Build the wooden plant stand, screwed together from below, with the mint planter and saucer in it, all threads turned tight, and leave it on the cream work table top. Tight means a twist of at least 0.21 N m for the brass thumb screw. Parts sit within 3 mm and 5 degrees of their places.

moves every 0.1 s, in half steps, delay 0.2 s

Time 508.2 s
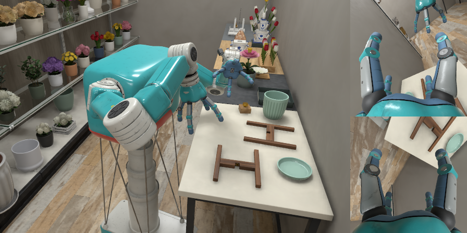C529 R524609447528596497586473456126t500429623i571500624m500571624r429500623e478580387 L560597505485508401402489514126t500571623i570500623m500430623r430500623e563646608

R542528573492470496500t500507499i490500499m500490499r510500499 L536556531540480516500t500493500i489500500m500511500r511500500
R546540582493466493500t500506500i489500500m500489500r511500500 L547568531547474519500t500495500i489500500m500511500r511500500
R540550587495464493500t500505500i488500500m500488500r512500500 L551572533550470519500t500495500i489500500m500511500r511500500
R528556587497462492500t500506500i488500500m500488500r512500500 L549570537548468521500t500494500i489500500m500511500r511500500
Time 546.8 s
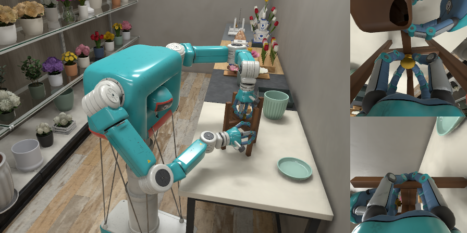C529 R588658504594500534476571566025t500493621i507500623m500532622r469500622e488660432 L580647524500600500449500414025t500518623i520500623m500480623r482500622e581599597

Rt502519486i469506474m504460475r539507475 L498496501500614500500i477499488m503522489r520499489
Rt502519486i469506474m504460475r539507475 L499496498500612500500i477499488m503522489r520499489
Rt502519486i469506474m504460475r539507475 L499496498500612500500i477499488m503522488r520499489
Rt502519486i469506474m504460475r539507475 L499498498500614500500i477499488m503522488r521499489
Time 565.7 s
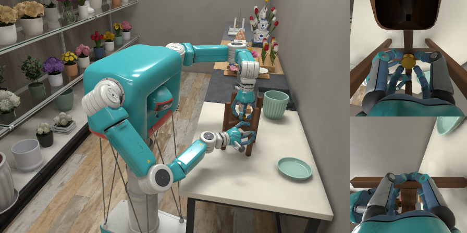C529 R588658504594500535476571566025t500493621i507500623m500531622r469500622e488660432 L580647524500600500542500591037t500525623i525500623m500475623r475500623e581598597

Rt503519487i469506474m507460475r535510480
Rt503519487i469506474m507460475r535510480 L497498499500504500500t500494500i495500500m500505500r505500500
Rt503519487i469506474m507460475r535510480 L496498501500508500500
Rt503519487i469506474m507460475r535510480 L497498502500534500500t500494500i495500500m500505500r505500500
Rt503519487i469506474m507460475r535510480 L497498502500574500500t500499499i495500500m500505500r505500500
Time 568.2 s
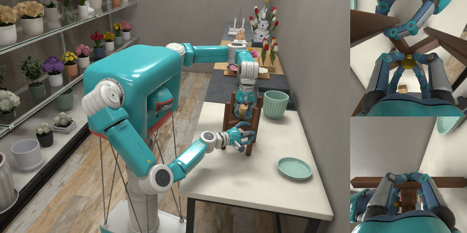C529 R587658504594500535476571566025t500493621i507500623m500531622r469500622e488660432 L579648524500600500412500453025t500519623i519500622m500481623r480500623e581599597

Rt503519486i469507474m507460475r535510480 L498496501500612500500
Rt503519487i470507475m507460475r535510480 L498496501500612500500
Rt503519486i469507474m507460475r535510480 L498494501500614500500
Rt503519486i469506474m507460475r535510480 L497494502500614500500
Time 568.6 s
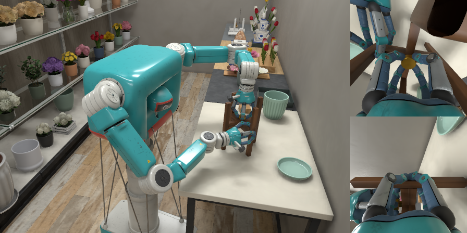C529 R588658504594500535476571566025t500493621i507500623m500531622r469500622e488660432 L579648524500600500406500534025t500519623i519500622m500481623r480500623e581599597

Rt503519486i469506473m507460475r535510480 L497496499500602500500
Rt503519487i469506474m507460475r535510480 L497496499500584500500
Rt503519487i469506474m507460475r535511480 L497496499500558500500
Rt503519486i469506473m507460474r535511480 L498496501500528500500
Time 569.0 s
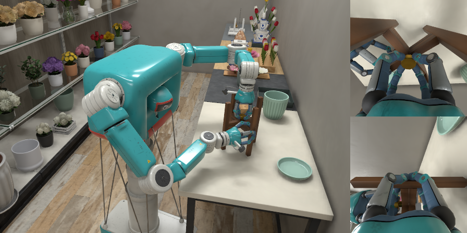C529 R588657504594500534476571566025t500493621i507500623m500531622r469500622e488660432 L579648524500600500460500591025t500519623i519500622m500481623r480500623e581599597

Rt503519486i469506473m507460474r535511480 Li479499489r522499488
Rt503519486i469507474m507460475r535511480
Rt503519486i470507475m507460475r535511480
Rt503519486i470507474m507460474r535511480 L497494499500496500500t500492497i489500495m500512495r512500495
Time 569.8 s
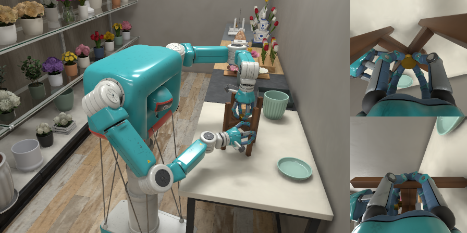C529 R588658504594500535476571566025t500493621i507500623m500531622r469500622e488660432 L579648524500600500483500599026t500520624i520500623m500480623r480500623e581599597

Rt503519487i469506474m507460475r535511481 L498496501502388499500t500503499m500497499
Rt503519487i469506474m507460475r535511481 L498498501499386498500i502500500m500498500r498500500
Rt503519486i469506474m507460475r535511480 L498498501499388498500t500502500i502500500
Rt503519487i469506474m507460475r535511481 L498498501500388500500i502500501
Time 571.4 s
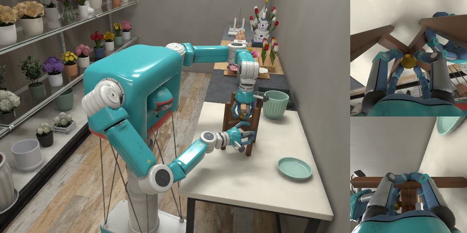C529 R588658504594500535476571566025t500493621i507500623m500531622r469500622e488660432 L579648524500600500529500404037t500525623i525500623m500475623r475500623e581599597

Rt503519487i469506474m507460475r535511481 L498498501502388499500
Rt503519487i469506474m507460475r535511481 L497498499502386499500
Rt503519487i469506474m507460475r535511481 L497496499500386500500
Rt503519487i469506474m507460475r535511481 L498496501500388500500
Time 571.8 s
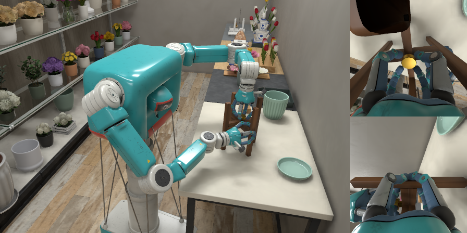C529 R588658504594500535476571566025t500493621i507500623m500531622r469500622e488660432 L579648524500600501590500457037t500525623i525500623m500475623r475500623e581598597

Rt503519487i469506474m507460475r535511481 L498498501500388500500
Rt503519487i469506474m507460475r535511481 L498498501502388499500
Rt503519487i469506474m507460475r535511481 L498496501502388499500e501494497
Rt503519487i469506474m507460475r535511481 L498496501499396498500
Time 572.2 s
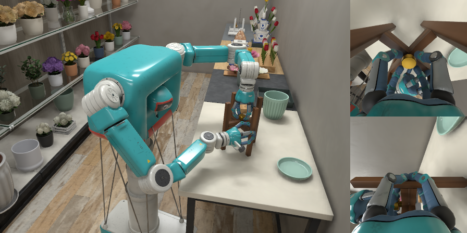C529 R588658504594500535476571566025t500493621i507500623m500531622r469500622e488660432 L579648524500600500592500538037t500525623i525500623m500475623r475500623e581599597

Rt503519487i469506474m507460475r535511481 L498496501499412498500
Rt503519487i469506474m507460475r535511481 L498498501500440500500
Rt503519486i469507474m507460475r535511481 L497498499500472500500
Rt503519487i469506474m507460475r535511481 L497498499500492500500
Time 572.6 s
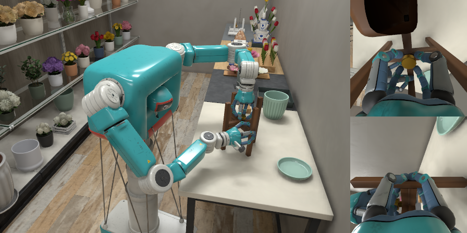C529 R588658504594500535476571566025t500493621i507500623m500531622r469500622e488660432 L579647524500600500546500589037t500525623i525500623m500475623r475500623e581598597

Rt503519486i469506473m507460475r534511481
Rt503519487i469506474m507460475r534511481
Rt503519486i469507474m507460475r534511481 L498498501500504500500t500496500i495500500m500504500r504500500
Rt503519486i469507474m507460475r534511481 L500498500500510500500
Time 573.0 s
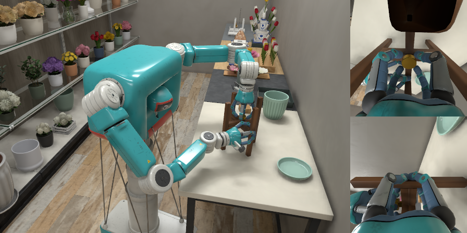C529 R588658504594500535476571566025t500493621i507500623m500531622r469500622e488660432 L579648524500600500539500592037t500525623i525500623m500475623r475500623e581598597

Rt503519487i469507474m507460475r534511481 L500498500500534500500t500495500i495500500m500504500r504500500
Rt503519486i469507474m507460475r534511481 L498498501500574500500t500495500i494500500m500504500r504500500
Rt503519486i469506473m507460475r534511481 L497498499500602500500t500501500i499500499m500504500r505500500
Rt503519486i469507474m507460475r534511481 L497496499500610500500t500499500i498500499m500501500r501500500
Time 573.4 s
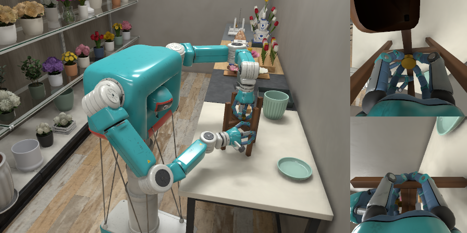C529 R588658504594500534476571566025t500493621i507500623m500531622r469500622e488660432 L579648524500600500556500583029t500521623i521500624m500478623r478500623e581598597

Rt503519486i469507474m507460475r534511481 L497496499500612500500t500492497i489500495m500509496r509500496
Rt503519486i469507474m507460475r534511481 L498498501500614500500t500485493i480500490m500516492r517500491
Rt503519486i469507474m507460475r534511481 L498498501498614501500t500483491i475500486m500521488r522500487
Rt503519486i469507474m507460475r534511481 L498496501498612501500i476500487r521500488
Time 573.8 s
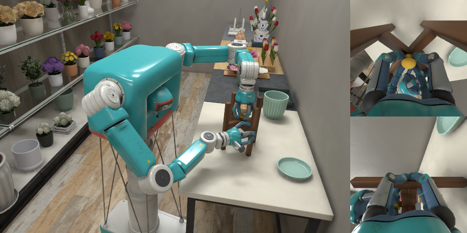C529 R588658504594500535476571566025t500493621i507500623m500531622r469500622e488660432 L579648523500600501596500527027t500521624i521500623m500480623r480500623e581599596

Rt503519486i469507474m507460475r534511481 L498496501500612500500r521500489
Rt503519486i470507474m508460475r534511481 L497496499500614500500
Rt503519486i470507474m508460475r534511481 L497496499500612500500e500494500
Rt503519486i469507473m508460475r534511481 L498496501498612501500
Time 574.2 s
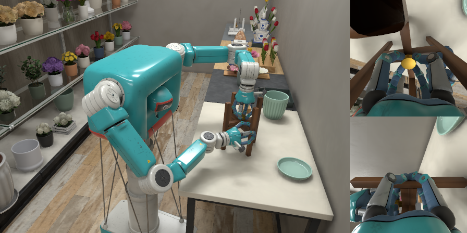C529 R588658504594500535476571566025t500493621i507500623m500531622r469500622e488660432 L579648524500600501578500438025t500519623i519500623m500481622r481500622e581599597

Rt503519486i469507473m508460475r534511481 L498496501498614501500
Rt503519486i470507475m508460475r534511481 L497496499500614500500
Rt503519486i470507475m508460475r534511481 L497496499500612500500
Rt503519486i469507473m508460475r534511481 L497496499500612500500
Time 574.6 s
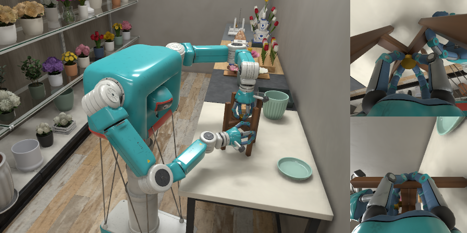C529 R588658504594500535476571566025t500493621i507500623m500531622r469500622e488660432 L579648524500600500506500400025t500519623i519500623m500481622r481500622e581599597

Rt503519486i469506473m508460475r534511481 L498496501500612500500
Rt503519486i469507474m508460475r534511481 L498496501500614500500
Rt503519486i470507474m508460475r534511481 L498496501498614501500
Rt503519486i469507474m508460475r534511481 L498496501500612500500
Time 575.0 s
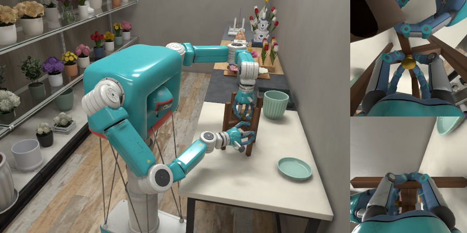C529 R588658504594500535476571566025t500493621i507500623m500531622r469500622e488660432 L579648524500600500431501428025t500519623i519500623m500481622r481500622e581599597

Rt503519486i469507474m508460475r534511481 L497496499500612500500
Rt503519486i470507474m508460475r534511481 L497496499500614500500
Rt503519486i469507473m508460474r534511481 L497496499500614500500
Rt503519487i469507474m508460475r534511482 L498496501500612500500
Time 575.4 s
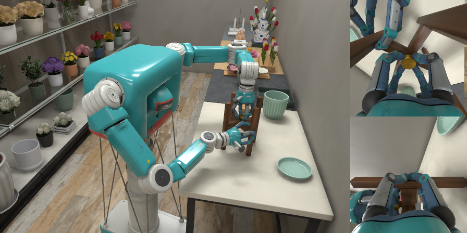C529 R588658504594500535476571566025t500493621i507500623m500531622r469500622e488660432 L579648524500600500400500503025t500519623i519500623m500481622r481500622e581599597

Rt503519486i469507474m508460475r534511481 L498494501500612500500
Rt503519486i469507474m508460475r534511481 L498494501500612500500
Rt503519486i469507474m508460475r534511481 L497496499500604500500
Rt503519486i469507474m508460474r534511481 L497496499500588500500
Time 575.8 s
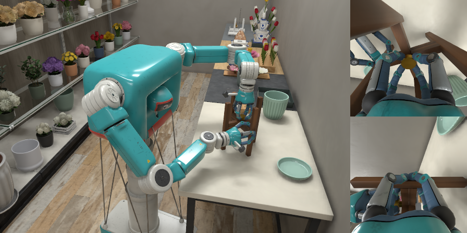C529 R587657504594500535476571566025t500493621i507500623m500531622r469500622e488660432 L579648524500600500435500576025t500519623i519500623m500481622r481500622e581599597

Rt503519486i469507474m508460475r534511481 L498496501500560500500
Rt503519486i469507474m508460475r534511481 L498496501500528500500i477501488m501520490r521501489
Rt503519487i470507475m508460475r534511482
Rt503519487i470507475m508460475r534511482
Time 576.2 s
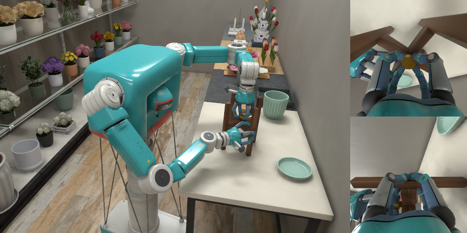C529 R587658504594500535476571566025t500493621i507500623m500531622r469500622e488660432 L579648524500600500485500599025t500519623i519500623m500481622r481500622e581600597

Rt503519487i469507474m508460475r534511482
Rt503519486i469507473m508460474r534511481 L497494499502498499500t500492496i488501495m500511495r511501495
Rt503519486i469507474m508460475r534511481 L497494499502494499500t500499500i499500500m500501500r501500500
R498496501500500500500t503519487i469507474m508460475r534511482 L498496501500468500500t500501500i501500500m500499500r499500500
Rt503519486i470507474m508460474r534511481 L498496501499426498500t500502500i502500500m500497500r498500500
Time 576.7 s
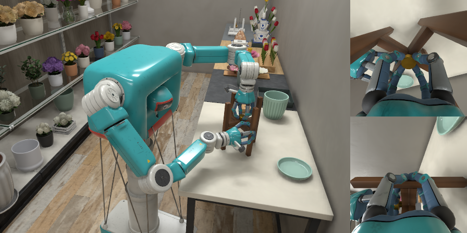C529 R588657504594500535476571566025t500493621i507500623m500531622r469500622e488660432 L579648524500600501485499599026t500520623i520500623m500481622r480500623e581600596

R498496501t503519486i469507473m508460474r534511481 L498496501499398498500t500503499i503500499m500497499r497500499e500492500
Rt503519486i469507473m508460475r534511482 L498496501500390500500m500497500
Rt503519486i469507473m508460475r534511482 L498498501500388500500i503500500m500499500r498500500
Rt503519487i469507474m508460475r534511482 L498498501500388500500t500501500m500499500
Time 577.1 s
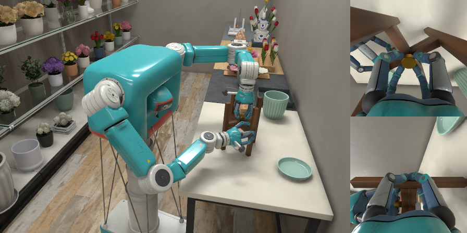C529 R587658504594500535476571566025t500493621i507500623m500531622r469500622e488660432 L579648524500600500434500575032t500523623i522500623m500478622r478500622e581599597

Rt503519487i469507474m508460475r534511482 L497498499500388500500m500499501r499500501
Rt503519486i469507473m508460475r534511482 L498496501500386500500t500501501m500498501
Rt503519486i469507473m508460475r534511482 L498496501500386500500r499500500
Rt503519486i469507473m508460475r534511482 L498496501500388500500
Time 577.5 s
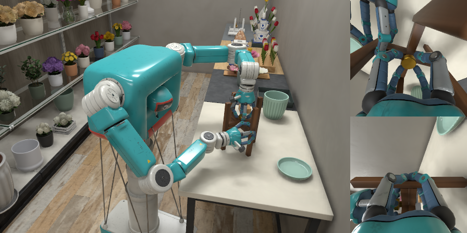C529 R588658504594500535476571566025t500493621i507500623m500531622r469500622e488660432 L579648523500600500400500502035t500524623i524500623m500476623r476500623e581599597

Rt503519487i469507474m508460475r534511482 L498498501502388499500
Rt503519486i469507474m508460475r534511482 L498498501502388499500
Rt503519487i469507474m508460475r534511482 L498498501499388498500
Rt503519486i469507473m508460475r534511482 L498496501499388498500
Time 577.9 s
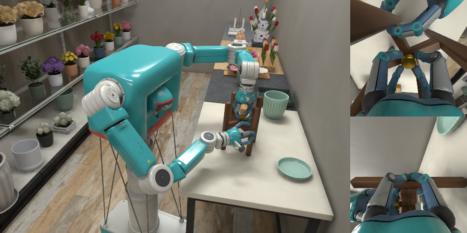C529 R588658504594500535476571566025t500493621i507500623m500531622r469500622e488660432 L579648524500600500424500435036t500525623i525500623m500475623r475500623e581599597

Rt503519486i469507473m508460475r534511482 L498496501500388500500e500494500
Rt503519486i469507474m508460475r534511482 L497498499500388500500
Rt503519487i469507474m508460475r534511482 L497498499500386500500
Rt503519486i469507473m508460475r534511482 L498496501500386500500
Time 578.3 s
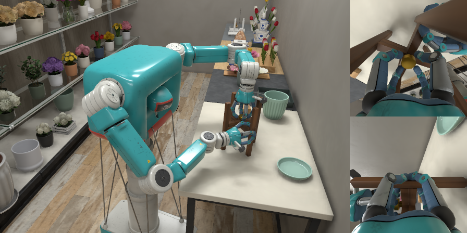C529 R588658504594500535476571566025t500493621i507500623m500531622r469500622e488660432 L579648524500600500507500400037t500525623i525500623m500475623r475500623e581599597

Rt503519486i469507473m508460475r534511482 L498496501502388499500
Rt503519487i469507474m508460475r534511482 L498498501502388499500
Rt503519486i469507474m508460475r534511482 L497498499500388500500
Rt503519486i469507473m508460475r534511482 L498496501500388500500
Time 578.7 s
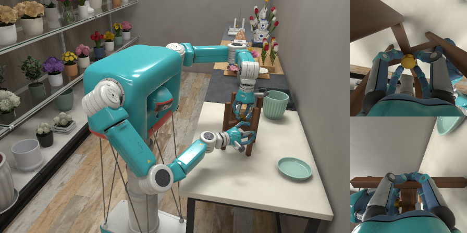C529 R588658504594500535476571566025t500493621i507500623m500531622r469500622e488660432 L579648524500600500572500431037t500525623i525500623m500475623r475500623e581598597

Rt503519486i469507473m508460475r534511482 L498496501500388500500
Rt503519486i469507473m508460475r534511482 L498496501501388497500
Rt503519486i469507473m508460475r534511482 L498498501502388499500
Rt503519486i469507473m508460475r534511482 L498498501500388500500e500494500
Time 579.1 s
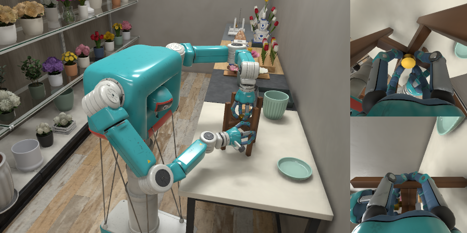C529 R588658504594500535476571566025t500493621i507500623m500531622r469500622e488660432 L579648524500600500598500517037t500525623i525500623m500475623r475500623e581599597

Rt503519487i469507474m508460475r534511482 L498498501500396500500
Rt503519486i469507473m508460475r534511482 L498496501500410500500
Rt503519486i469507473m508460475r534511482 L497498499500436500500
Rt503519486i469507473m508460475r534511482 L497498499500470500500
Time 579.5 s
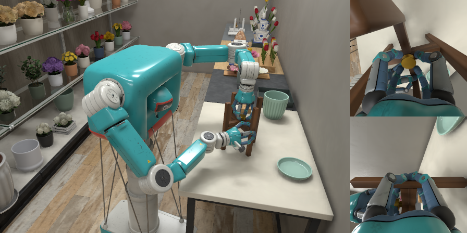C529 R588658504594500535476571566025t500493621i507500623m500531622r469500622e488660432 L579648524500600500557500582037t500525623i525500623m500475623r475500623e581598597

Rt503519486i469507473m508460475r534511482
Rt503519486i469507473m508460475r534511482
Rt503519486i469507473m508460475r534511482
Rt503519486i469507473m508460475r534511482 L498496501500504500500t500494500i495500500m500505500r504500500
Rt503519486i469507473m508460475r533511482 L498498501500510500500
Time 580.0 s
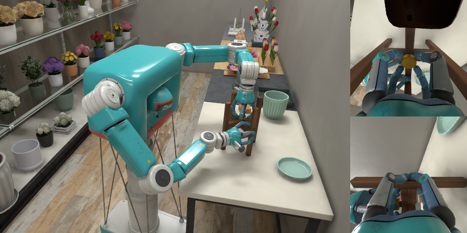C529 R588658504594500535476571566025t500493621i507500623m500531622r469500622e488660432 L579648523500600500539500592037t500525623i525500623m500475623r475500623e581598597

Rt503519486i469507473m508460475r533511482 L498498501499534498500t500494500i495500500m500505500r504500501
Rt503519486i469507473m508460474r533511482 L498498501499574498500t500500499i495500500m500505500r504500500
Rt503519486i469507473m508460474r533511482 L497498499500602500500i494500500m500501500r500500499
Rt503519486i469507474m508460475r533511482 L497498499500612500500t500494498i495500498m500506498r506500498
